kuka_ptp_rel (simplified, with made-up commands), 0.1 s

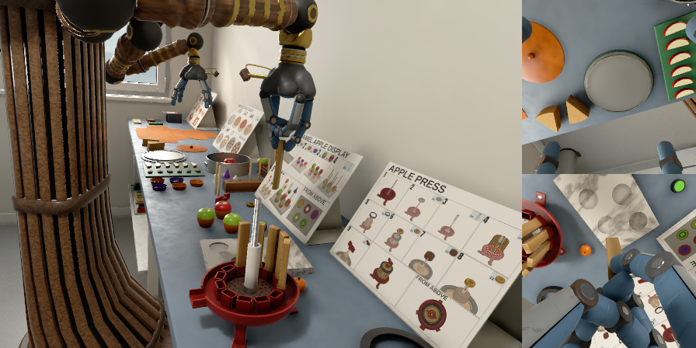R joints 71 89 -85 117 93 -96 22, 576 -391 315, -3 -1 -100, 92 39 -3, 0, tips 0 34 119, 18 -2 179, -2 18 180, 18 0 147. L joints -49 -67 103 139 83 -116 138, 217 600 287, 0 0 -100, 71 -71 0, 195, tips 0 110 179, 110 0 179, 0 -110 179, -110 0 179. Torso joints 444. Base. Camera 495 -1229 479, 5 96 -28, 100 -2 9

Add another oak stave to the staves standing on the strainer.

R: PTP_REL {A1 1.69, A2 0.10, A3 0.14, A4 -1.41, A5 0.02, A6 -0.36, A7 -1.55}
L: PTP_REL {A1 -0.05, A2 -0.03, A3 0.06, A4 -0.01, A5 0.06, A6 -0.02, A7 0.05}
